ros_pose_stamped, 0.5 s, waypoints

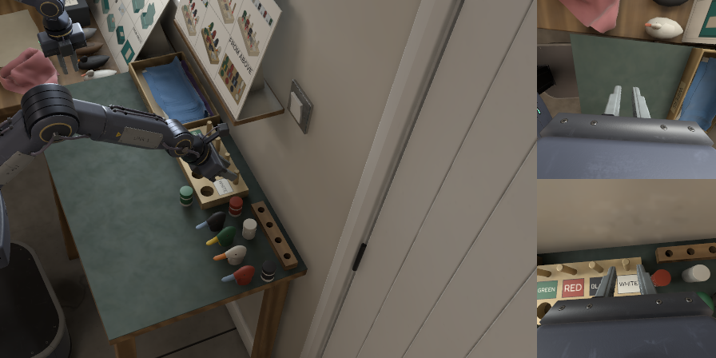R 687 -295 88, 64 -6 -77, -10 -99 0, 34. L 458 180 131, 9 -1 -100, 99 -9 9, 18. Base. Camera 93 -1202 1362, 40 50 -76, 85 -52 11
right_pose: {position: {x: 0.6869, y: -0.2953, z: 0.0885}, orientation: {x: 0.938, y: -0.048, z: 0.342, w: 0.017}}
right_gripper: {position: 0.0340}
left_pose: {position: {x: 0.4579, y: 0.1802, z: 0.1308}, orientation: {x: 0.739, y: 0.672, z: 0.030, w: 0.033}}
left_gripper: {position: 0.0179}
base: {forward: 0.0000, left: 0.0000, turn_left: 0.000}

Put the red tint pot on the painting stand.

right_pose: {position: {x: 0.6823, y: -0.2952, z: 0.0944}, orientation: {x: 0.938, y: -0.046, z: 0.342, w: 0.019}}
left_pose: {position: {x: 0.4581, y: 0.1795, z: 0.1309}, orientation: {x: 0.739, y: 0.672, z: 0.034, w: 0.037}}
left_gripper: {position: 0.0170}
base: {forward: 0.0000, left: 0.0001, turn_left: 0.000}
